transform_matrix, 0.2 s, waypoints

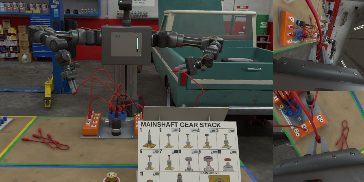R 491 -311 251, 22 34 -92, 94 -33 11, 15. L 464 303 375, 21 -94 -27, 1 -28 96, 15. Base. Camera 2130 -23 697, -96 5 -26, 4 100 2
right matrix: 0.265 0.938 0.223 0.491 0.883 -0.329 0.335 -0.311 0.388 0.108 -0.915 0.251; gripper: 0.015
left matrix: 0.978 0.010 0.209 0.464 0.204 -0.277 -0.939 0.303 0.048 0.961 -0.272 0.375; gripper: 0.015
base: 0.000 0.000 0.000

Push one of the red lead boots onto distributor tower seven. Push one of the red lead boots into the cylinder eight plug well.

right matrix: 0.279 0.922 0.270 0.500 0.829 -0.373 0.417 -0.303 0.485 0.108 -0.868 0.251; gripper: 0.000
left matrix: 0.932 -0.280 0.228 0.431 0.115 -0.368 -0.923 0.264 0.342 0.886 -0.311 0.344; gripper: 0.000
